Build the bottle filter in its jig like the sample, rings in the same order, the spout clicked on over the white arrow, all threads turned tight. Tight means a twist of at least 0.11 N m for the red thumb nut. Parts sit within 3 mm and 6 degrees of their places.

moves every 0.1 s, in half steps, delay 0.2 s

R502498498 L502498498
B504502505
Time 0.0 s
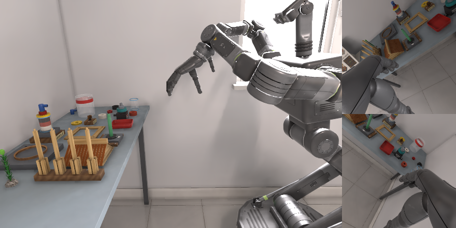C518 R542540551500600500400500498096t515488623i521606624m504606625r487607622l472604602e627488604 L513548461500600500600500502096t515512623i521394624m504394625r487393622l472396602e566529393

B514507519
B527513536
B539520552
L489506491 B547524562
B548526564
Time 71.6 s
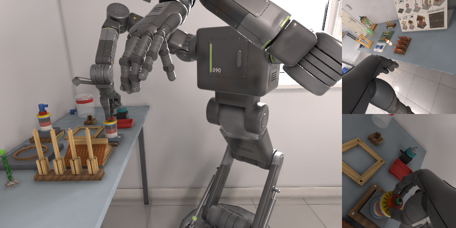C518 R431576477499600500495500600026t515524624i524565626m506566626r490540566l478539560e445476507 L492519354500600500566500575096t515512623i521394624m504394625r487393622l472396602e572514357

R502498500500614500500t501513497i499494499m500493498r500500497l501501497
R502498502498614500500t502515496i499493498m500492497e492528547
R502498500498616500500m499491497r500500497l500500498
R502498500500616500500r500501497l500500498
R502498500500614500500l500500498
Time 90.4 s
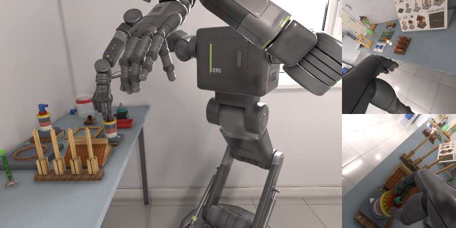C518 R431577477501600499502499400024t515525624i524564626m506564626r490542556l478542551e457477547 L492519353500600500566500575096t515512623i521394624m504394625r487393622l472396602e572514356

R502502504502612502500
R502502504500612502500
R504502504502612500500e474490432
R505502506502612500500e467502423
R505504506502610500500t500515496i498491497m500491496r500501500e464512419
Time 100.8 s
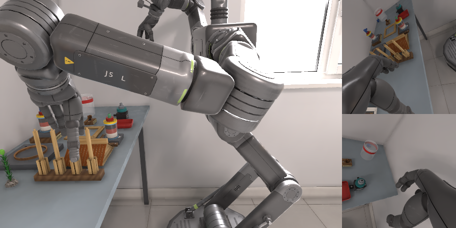C518 R473504548500600500432500574060t514509624i524584625m507584625r490540566l479539559e543457591 L445546353500600500527500404096t515512623i521394624m504394625r487393622l472396602e514522339

B513494413
B514494412
B513493413
B513493412
B513493411
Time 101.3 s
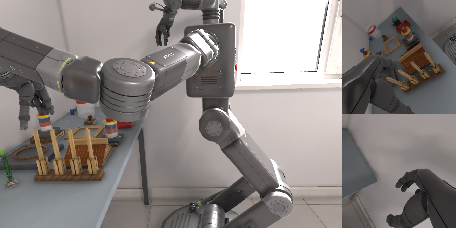C518 R492504569500600500457500590060t514509624i524584625m507584625r490540566l479539559e569457590 L409546390500600500498500400096t515512623i521394624m504394625r487393622l472396602e475522354

B514494412
B513494415
B513493416
B513493417
B513494417
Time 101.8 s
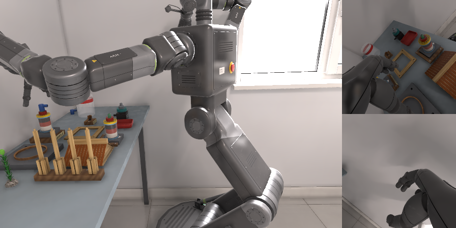C518 R522504586500600500491500600060t514509624i524584625m507584625r490540566l479539559e604457577 L382546448500600500463500407096t515512623i521394624m504394625r487393622l472396602e428522395

B512494420
B512494422
B511494422
B511495426
B511495429
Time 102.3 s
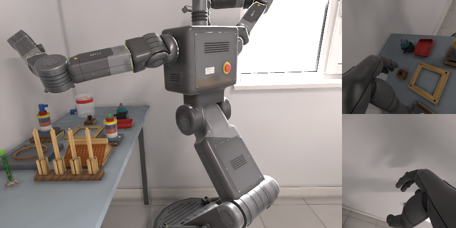C518 R548504592500600500518500598060t514509624i524584625m507584625r490540566l479539559e623457563 L376546497500600500439500421096t515512623i521394624m504394625r487393622l472396602e408522428

B511495433
B510495435
B509495439
B509496441
B508496446
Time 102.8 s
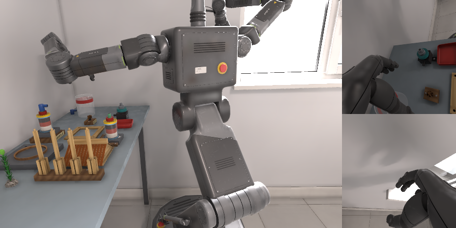C518 R574504590500600500543500590060t514509624i524584625m507584625r490540566l479539559e638457543 L383546543500600500420500439096t515512623i521394624m504394625r487393622l472396602e396522469

B508497450
B507497454
B506497459
B506497463
B505498467
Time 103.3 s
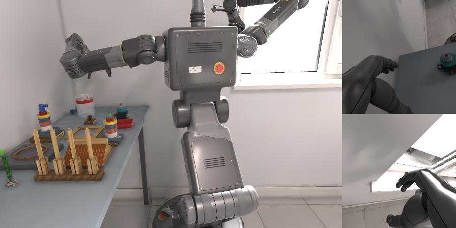C518 R592504584500600500560500580060t514509624i524584625m507584625r490540566l479539559e646457525 L396546576500600500410500456096t515512623i521394624m504394625r487393622l472396602e394522500

B504498472
B504498477
B503499482
B502499486
B501499491
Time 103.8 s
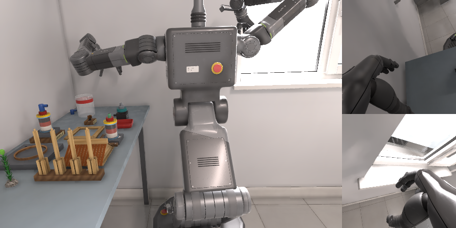C518 R603504579500600500569500572060t514509624i524584625m507584625r490540566l479539559e650457514 L407546593500600500406500467096t515512623i521394624m504394625r487393622l472396602e396522519

hold
hold
hold
hold
hold
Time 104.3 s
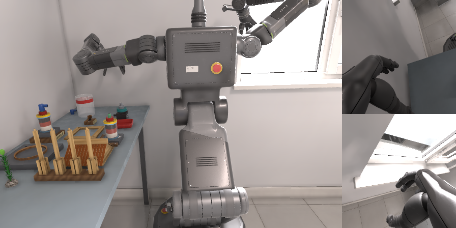C518 R605504577500600500571500570060t514509624i524584625m507584625r490540566l479539559e650457511 L410546598500600500405500470096t515512623i521394624m504394625r487393622l472396602e397522523

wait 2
Li501500500m501500500r500516501l500505502
Li502500500r500544493l502529507
Li502500500m502500500r502562465l506558491
Lr503548448l507558463
Lr502519457l505533455
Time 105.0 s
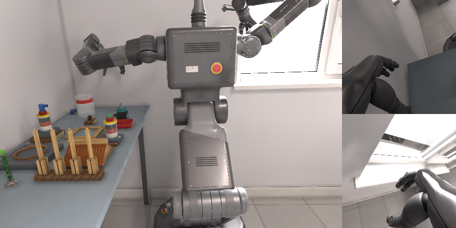C518 R605504577500600500571500570060t514509624i524584625m507584625r490540566l479539559e650457511 L409546598500600500405500470096t515512623i522395624m505394625r487425619l473415608e397522523

Lr501503481l501507467
Ll500499487
L500498500t500499500i501505501m500502500r500501496l500499495
L480506496502488502500t500493501i501510501m500507500
L451514491504472502500t500489501i500514501m500512500
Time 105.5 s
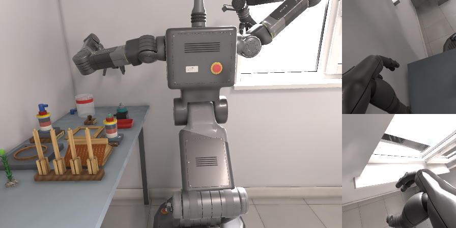C518 R605504577500600500571500570060t514509624i524584625m507584625r490540566l479539559e650457511 L409546598500600500405500470096t515512623i523394624m506394625r490460570l479461562e397522523

L416526480506454503500t500486501i500512500m500512500
L389536474509440505500t500489500i500504500m500511500
L371538472509432507500t500495500i500503500m500505500
L367540472509428509500t500497500i500502500m500501500
L367540474507428511500t500499500i500502500m500501500
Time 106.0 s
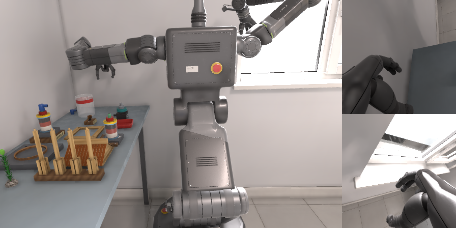C518 R605504578500600500571500570060t514509624i524584625m507584625r490540566l479539559e650457511 L393551594498600504418500443073t515497624i524411625m506408625r490460567l478461560e394513509

L367540474505428512500
L369542474505428512500m500502500
L375540476503432512500
L398532481501444510500
L428524487501460508500
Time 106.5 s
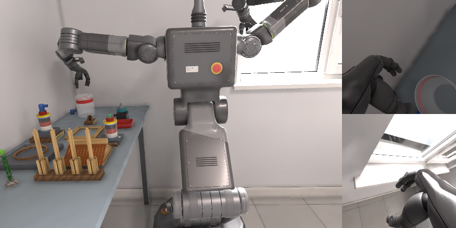C518 R605504577500600500571500570060t514509624i524584625m507584625r490540566l479539559e650457511 L357562587486599504469500405068t515495624i524412626m506411625r490460567l478461560e394498500

L463512495501478506500
L490504501500492502500
hold
hold
hold
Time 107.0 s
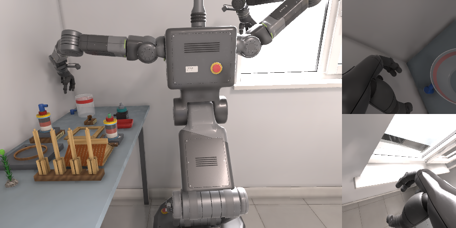C518 R605504577500600500571500570060t514509624i524584625m507584625r490540566l479539559e650457511 L340567584480598500500500400068t515495624i524412626m506412625r490460567l478461560e394500502

hold
hold
L502500504
hold
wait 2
L502508502t500495500i500504500m500504500
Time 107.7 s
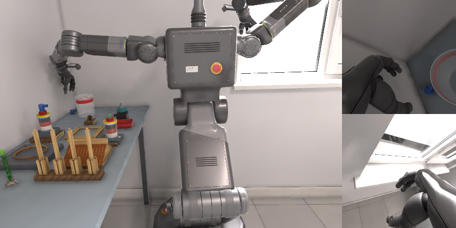C518 R605504577500600500571500570060t514509624i524584625m507584625r490540566l479539559e650457511 L340568584480598500500500400068t515495624i524412626m506412625r490460567l478461560e394500502

L502520502m500505500
L500538504t500495500i500504500m500505500
L500552504t500495500i500505500m500505500
L500564502t500495500m500505500
L500568502500500502500t500496500i500505500m500505500
L502570502t500496500i500505500m500505500
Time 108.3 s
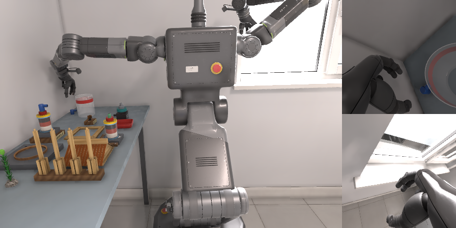C518 R605504577500600500571500570060t514509624i524584625m507584625r490540566l479539559e650457511 L340575584481598500500500400057t515489624i524417626m506417625r490460567l478461560e394505503

L502568502t500496500i500505500m500505500
L502560502t500496500i500505500m500505500
L502550502t500496500i500506500m500505500
L502538502t500496500i500505500m500505500
L502530502t500496500i500506500m500505500
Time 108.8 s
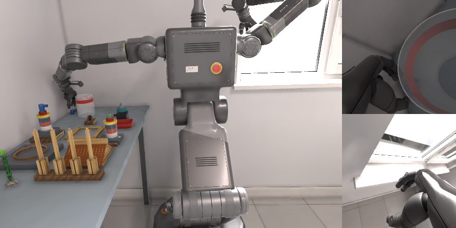C518 R605504577500600500571500570060t514509624i524584625m507584625r490540566l479539559e650457511 L340594584480598500500500400042t515483624i524425626m506425625r490460567l478461560e394516507

L502520502t500496500i500506500m500505500
L500510502t500496500i500506500m500505500
Lt500496500i500506500m500505500
Lt500496500i500506500m500505500
Lt500495500i500506500m500505500
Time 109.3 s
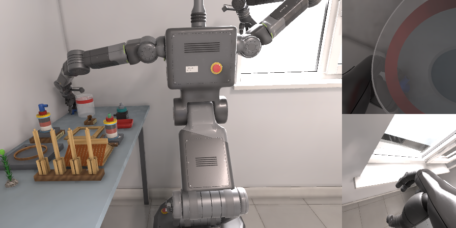C518 R605504577500600500571500570060t514509624i524584625m507584625r490540566l479539559e650457511 L340601584480598500500500400028t515477624i524434626m506433625r490460567l478461560e395521509

Lt500495500i500506500m500505500
Lt500495500i500506500m500505500
Lt500498499i500502499m500501499
Lt500491498i499504498m500503498r500500498l501500499
Lt501484495i498506497m500505497r500500497l501500497
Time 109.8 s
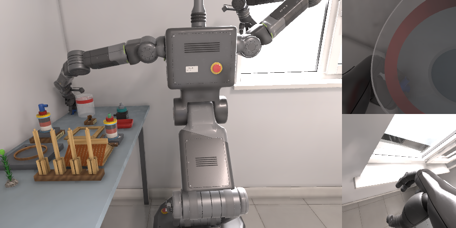C518 R605504577500600500571500570060t514509624i524584625m507584625r490540566l479539559e650457511 L340601584480598500500500400017t515473625i524441626m506440626r490460567l478461560e395521509

Lt502481495i498509497m500507497r500500497
Lr500500497l501500497
Li498510497m500508497r500500497
Lt501483495r500500497l500500498
L502498500r500500497l500500498
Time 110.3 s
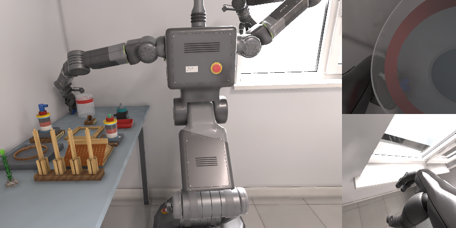C518 R605504577500600500571500570060t514509624i524584625m507584625r490540566l479539559e650457511 L340601584480598500500500400015t515471624i524441626m506440625r490460563l479460557e395521509

hold
Li498510496r500499497l500499498
hold
hold
L502474502r500499498l500499498
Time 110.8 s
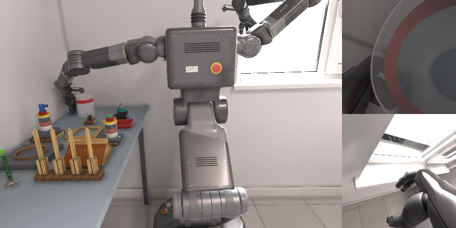C518 R605504577500600500571500570060t514509624i524584625m507584625r490540566l479539559e650457511 L340601584480598500500500400015t515471624i524442626m506440625r490460559l479460554e395521509

L502448502
L500420500
L502404500t502483495r499498499
L502396502
L504394502
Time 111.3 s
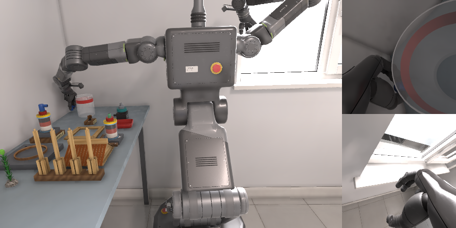C518 R605504577500600500571500570060t514509624i524584625m507584625r490540566l479539559e650457511 L340592584480598500500500400015t515471624i524442626m506440625r490459556l478459551e394514506

L510398497
L517406492
L541428482
L562454472
L565478470
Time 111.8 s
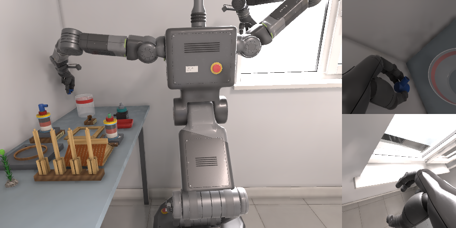C518 R605504577500600500571500570060t514509624i524584625m507584625r490540566l479539559e650457511 L342566583479598500500500400015t516471624i524442626m506440625r490457556l478458551e395497501

L554492475
L531500487
L512500497
hold
hold
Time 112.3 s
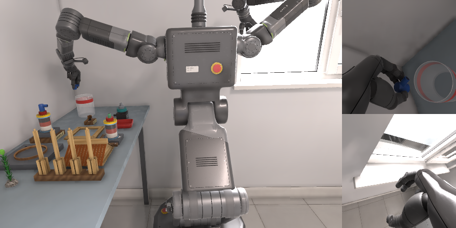C518 R605504577500600500571500570060t514509624i524584625m507584625r490540566l479539559e650457511 L355560576479598500500500400015t516471624i524442626m506440625r490457556l478458551e399481492

hold
B495496503
B487488509
B478479516
B470471521
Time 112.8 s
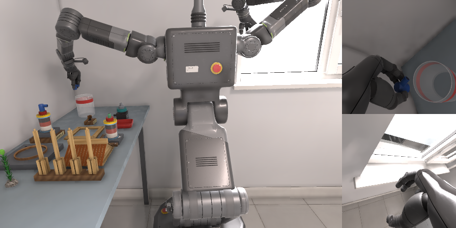C518 R605504577500600500571500570060t514509624i524584625m507584625r490540566l479539559e651457511 L355560576480598500500500400015t516471624i524442626m506440625r490457556l478458551e400481491

B463464526
B458459530
B455456533
B454455533
B454454534
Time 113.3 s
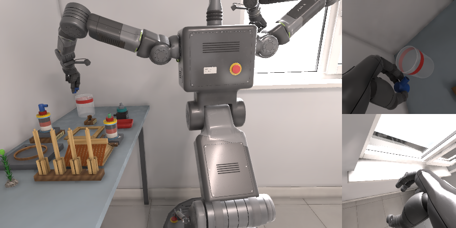C518 R616504567500600500565500576060t514509624i524584625m507584625r490540566l479539559e667458505 L367560545480598498509500400015t516471624i524442626m506440625r490457556l478458551e419480464

B456456533
B460461529
B464466525
B472473520
B481481515
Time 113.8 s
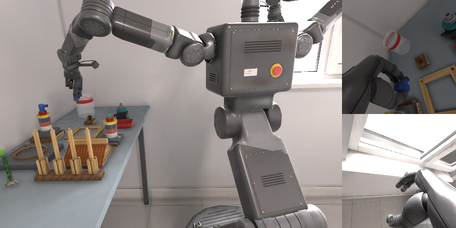C518 R633504554500600500555500583060t514509624i524584625m507584625r490540566l479539559e690457500 L388559502480598496521500402015t516471624i524442626m506440625r490457556l478458551e448481429

B489489509
hold
hold
hold
hold
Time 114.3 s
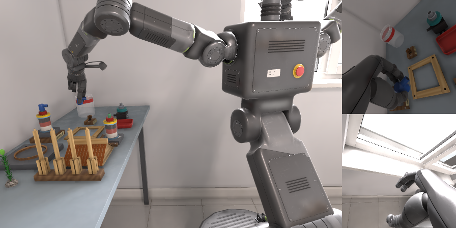C518 R640504551500600500551500586060t514509624i524584625m507584625r490540566l479539559e699456499 L398559487480598495525500403015t516471624i524442626m506440625r490457556l478458551e461482417

hold
hold
hold
hold
hold
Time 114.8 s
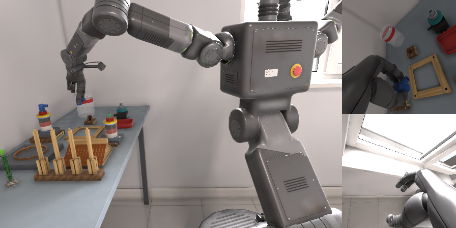C518 R639504550500600500551500586060t514509624i524584625m507584625r490540566l479539559e700457498 L397560486480598495525500403015t516471624i524442626m506440625r490457556l478458551e462481416

hold
L502482502
L508470501500502500500
L526472496500510500500
L547486490500518500500
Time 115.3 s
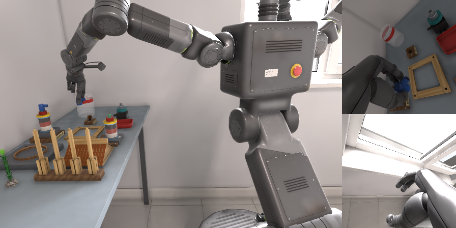C518 R639504551500600500551500586060t514509624i524584625m507584625r490540566l479539559e699457498 L397559487481598495525500403015t516471624i524442626m506440625r490457556l478458551e462481416

L573504481500530500500
L594518475500540500500
L604528474500544500500
L600528477500542498500e528508455
L577524483498534498500
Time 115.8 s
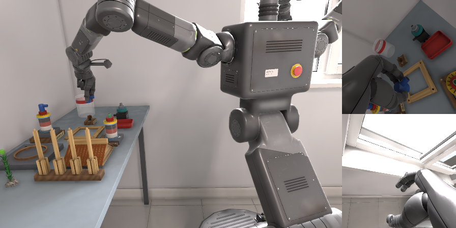C518 R639504551500600500551500586060t514509624i524584625m507584625r490540566l479539559e699457498 L411557482479598499505500400015t516471624i524442626m506440625r490457556l478458551e468480406

L551516489498522498500
L526508496500512498500
hold
L502498502500500500500
hold
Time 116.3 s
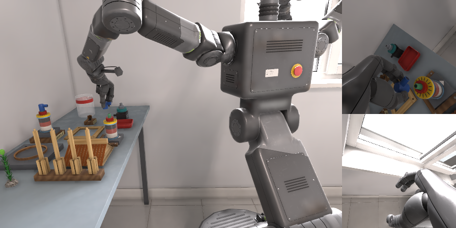C518 R639504551500600500551500586060t514509624i524584625m507584625r490540566l479539559e699457498 L429563478480598505479500402015t516471624i524442626m506440625r490457556l478458551e472481399

hold
L512510501
L522524498
L518530498
L508528501500498500500
